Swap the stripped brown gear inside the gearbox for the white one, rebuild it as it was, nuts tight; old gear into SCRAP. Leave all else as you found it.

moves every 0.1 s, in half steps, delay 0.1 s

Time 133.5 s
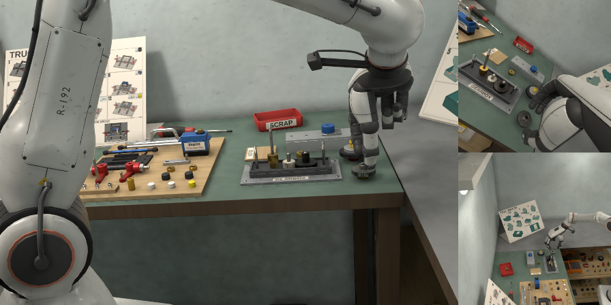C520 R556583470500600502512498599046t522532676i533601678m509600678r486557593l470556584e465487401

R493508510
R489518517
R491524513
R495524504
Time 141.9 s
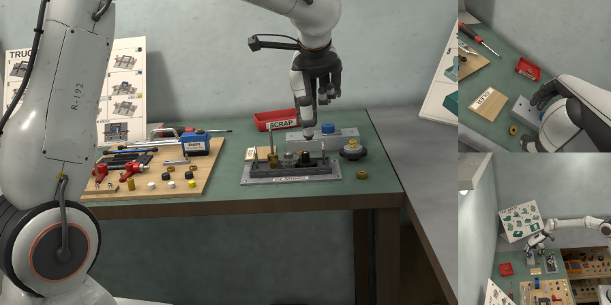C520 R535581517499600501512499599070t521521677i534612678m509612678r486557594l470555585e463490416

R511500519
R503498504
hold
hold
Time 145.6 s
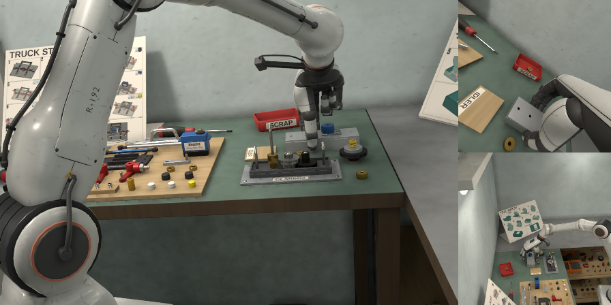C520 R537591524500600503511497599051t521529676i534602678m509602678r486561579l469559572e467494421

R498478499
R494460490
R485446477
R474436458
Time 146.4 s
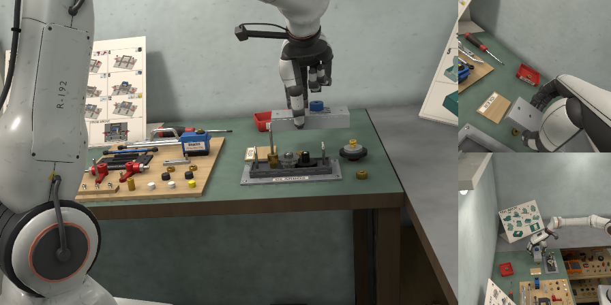C520 R528571509501600504512496599051t521529676i534602678m509602678r485561579l468559572e456486408

R451434424
R455440430
R463450441
R474470455
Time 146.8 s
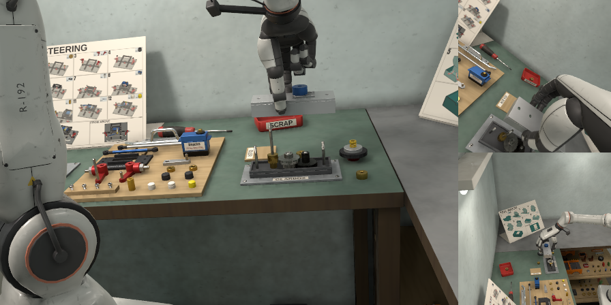C520 R519558494501600504513495599051t521529676i534602678m509602678r485561579l468559572e441481395

R483496471
R490518484
R496526494
R497522496
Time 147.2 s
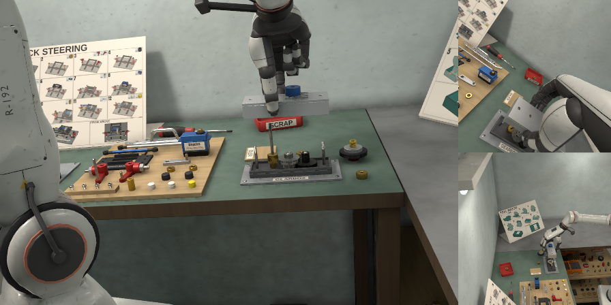C520 R515559488501600503512497599051t521529676i534602678m509602678r485561579l468559572e435481390

R498508499
hold
hold
hold
hold
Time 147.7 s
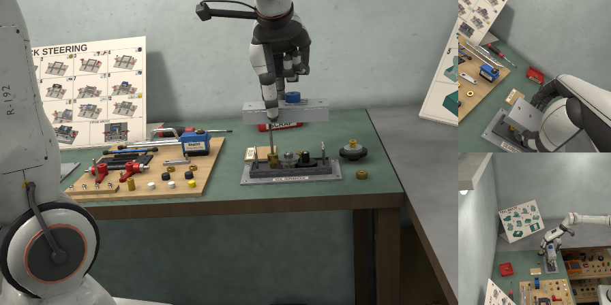C520 R515561488500600503512497599051t521529676i534602678m509602678r485561579l468559572e435481391

R500498500
R500500500
hold
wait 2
R501512498t504535491m499483494
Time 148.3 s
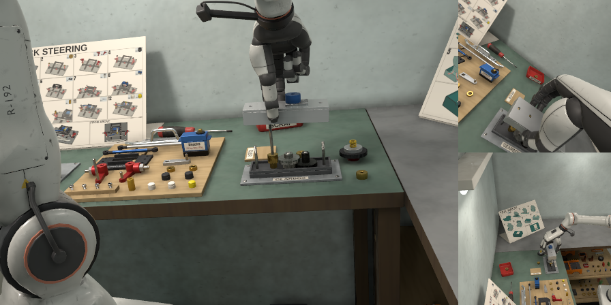C520 R515561488500600503512497599051t521529676i534602678m509602678r485561579l468559572e436481391

R501526498
R499534497
R500528500
R498522499
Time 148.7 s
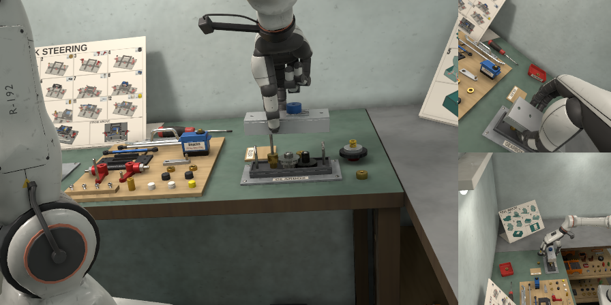C520 R515567488500600503512497599051t522529676i534602678m509602678r485561579l468559572e437481391

R498514499
hold
hold
hold
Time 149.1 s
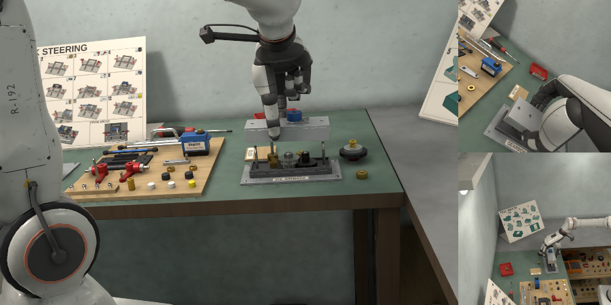C520 R515570488500600503512497599051t522529676i534602678m509602678r485561579l468559572e437481392

R500514500
R500530500
R498538499
R499534497
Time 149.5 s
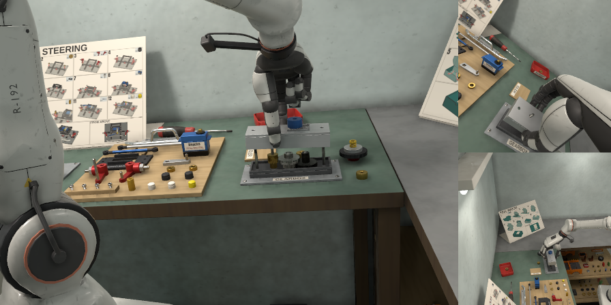C520 R515575489500600503512497599051t522529676i534602678m509602678r485561579l468559572e438481393

R499526497
R500516500
R500512500
R498512499
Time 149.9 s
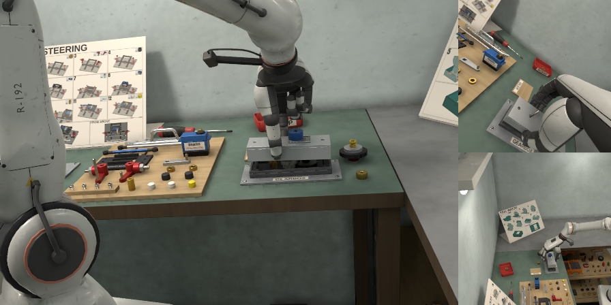C520 R515581489500600503512497599051t522529676i534602678m509602678r485561579l468559572e440481394

hold
hold
hold
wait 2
R501504498
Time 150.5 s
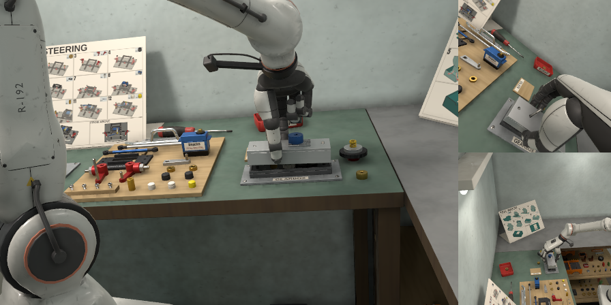C520 R515582488500600503512497599051t522529676i534602678m509602678r485561579l468559572e440481394

R501512498
R498514499
R498510499
R498504499
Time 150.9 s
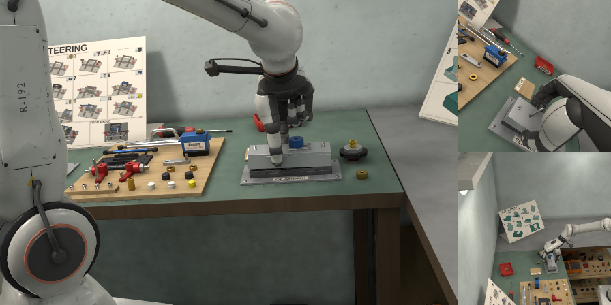C520 R515585488500600503512497599051t522529676i534602678m509602678r485561579l468559572e441481395

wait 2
Rt501518497i499491499m500492498
Rt501500500i500499500m500499500
Rt500499500i500501500m500501500
Rt500499500i500502500m500501500
Rt500499500i500502500m500502500
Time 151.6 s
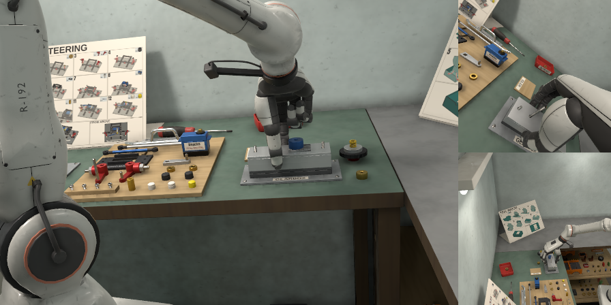C520 R515585489501600503512497599054t522527677i534603678m509602678r485561579l468559572e441481395

R501498498t500498500i500502500m500503500
Rt500494500i500506500m500508500r500498505l501498505
R500494500t500496500i500506500m500506500
R498484499r500498509l501498508
R498470499l501499505
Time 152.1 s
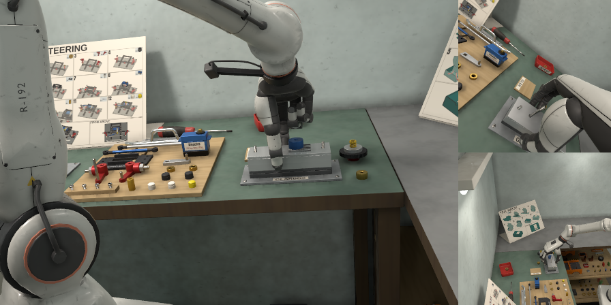C520 R515585488500600503512497599065t522522677i534608678m509610678r485559582l469558575e441481395

R501466498r500501505l500500504
R500470500r500500503l501500502
R500484500r500500503l501500502
Rt500501500r500499502l501500502
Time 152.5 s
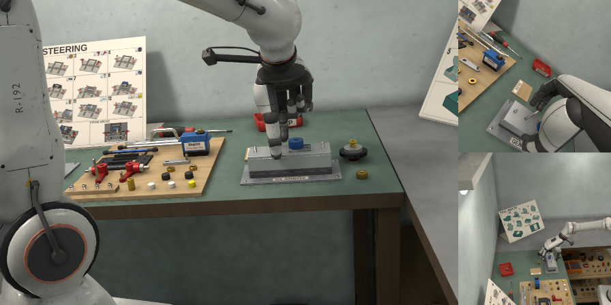C520 R515579488501600503512497599068t522521677i534611678m509611678r485559590l469556582e439481393

Rr500499502l501499502
hold
Rr500499501
Rt500496501i499506501m499494497
Rt499485502i495518502m498471482
Rt500473501i493527501m499460460
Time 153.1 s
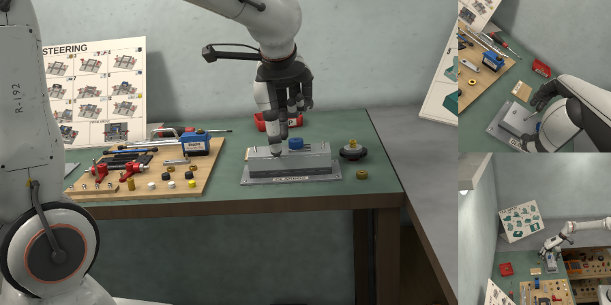C520 R515578489501600503512497599068t522521677i534613679m509609677r486557594l470555585e439481393

Rt500470497i492523498m501463442
Rt500480496i492517495m503483452
Ri495508497m501495474
Ri498509497m500499491
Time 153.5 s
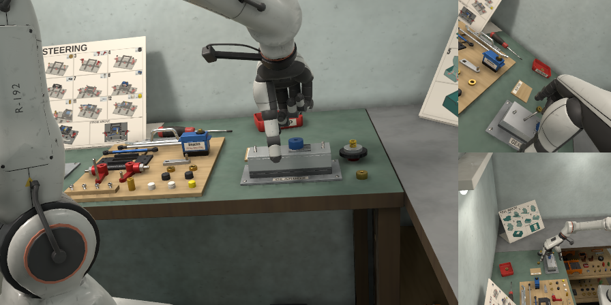C520 R515578489501600503512497599091t521488676i524639679m509562615r486557594l470555585e439481393

hold
hold
hold
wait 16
R513492493t501510502i500496501
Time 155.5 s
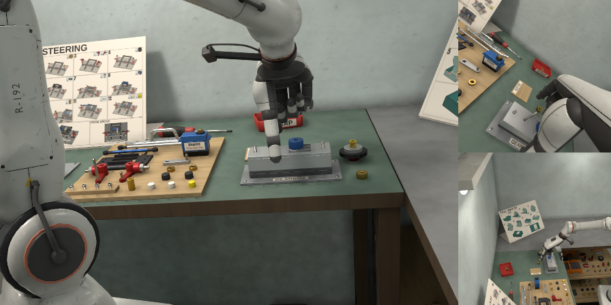C520 R515578489500600503512497599097t521485675i522646677m509561606r486557594l470555585e439481393

R530486486t501515502i500490501
R552496477t500516501i500490500
R570510468t500511500i500492499
R582516463t500510499i500491499
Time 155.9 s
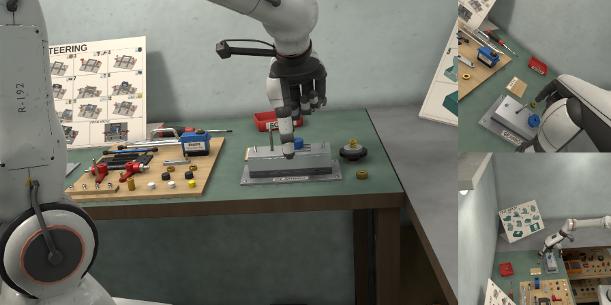C520 R524577485501600503512497599074t522502677i522633678m509561606r486557594l470555585e442481395

R583514464t500512500i500488500
R583514464t500512500i500488500
R583516464t500511499i500487499
R581518465t500509494i500488492
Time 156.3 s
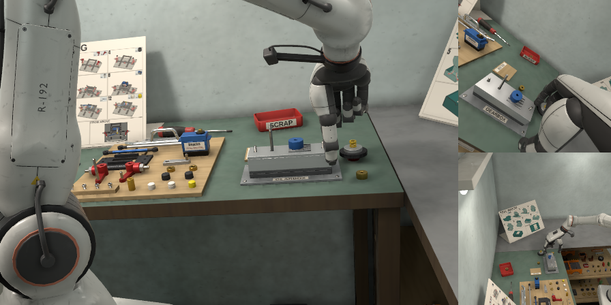C520 R542581477500600503512497599053t522516677i522620678m509561606r486557594l470555585e454484399

R573518467t500509488i500503501
R555526476t500507486
R530534486t500503492
R512534495t502506490i500501500
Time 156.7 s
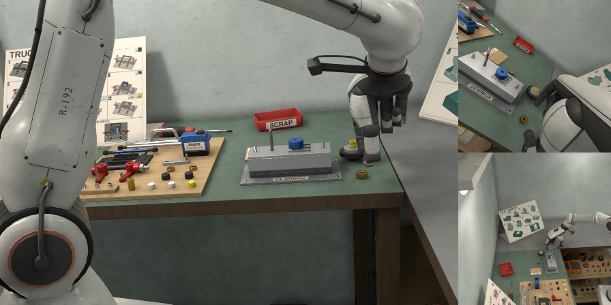C520 R557586471500600503512497599041t522528663i522620678m509561606r486557594l470555585e466488401

R501528498t502511493i500502500
R497514501t502512495
hold
R498498499t500503499i500502499
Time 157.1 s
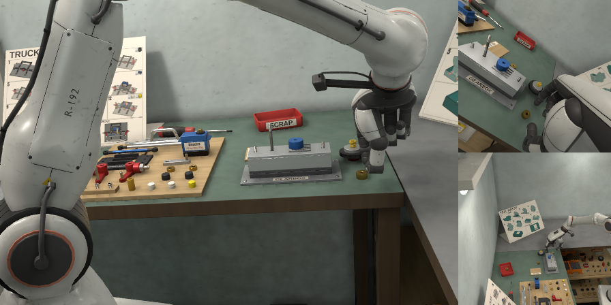C520 R558591471500600503512497599030t525540655i522622679m509561606r486557594l470555585e469489402

Rt499500500
Rt500499500
Rt500499500i500501500
Rt499494503i500497500
Rt498494505i500488500m500500497r500500498l500500498
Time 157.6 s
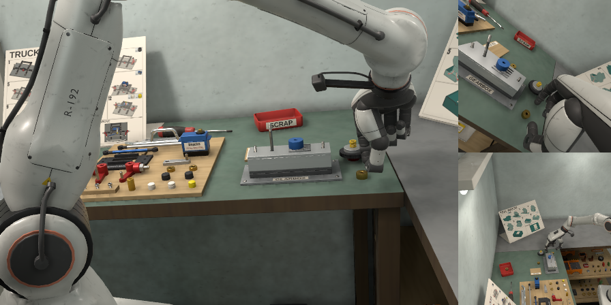C520 R558591471501600503512497599030t524540655i521623678m509561606r486557594l470555585e469489402

Rt499491502i500497500m500500499r501500500l500501500
Rt501500497i500496501r500500501l500500501
Rt502506496i500493492r500500501
Rt501508497i500488485
